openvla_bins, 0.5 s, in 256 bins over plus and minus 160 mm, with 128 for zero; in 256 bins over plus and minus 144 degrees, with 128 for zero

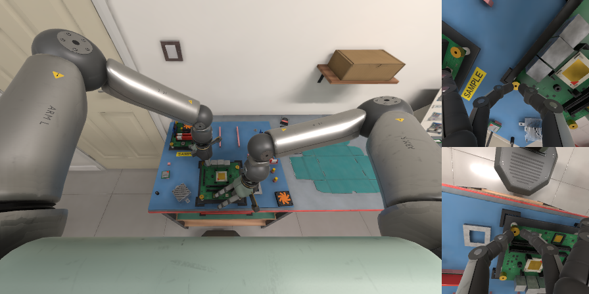R 84 203 623, -9 59 80, -95 20 -25, 9, tips 0 -12 145, 23 103 129, 0 16 150, -23 102 129. L -82 67 719, -7 52 85, 55 73 -40, 7, tips 0 14 146, 23 -102 130, 0 -10 147, -23 -103 129. Base. Head 0 54. Camera 689, 0 -58 -81

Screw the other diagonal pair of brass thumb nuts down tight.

128 128 127 128 128 128 11 128 128 128 128 128 128 128 122 125 128 128 128 128 128 127 128 128 128 10 128 126 126 128 128 128 128 128 128 128 128 128 128 128 128 128 128
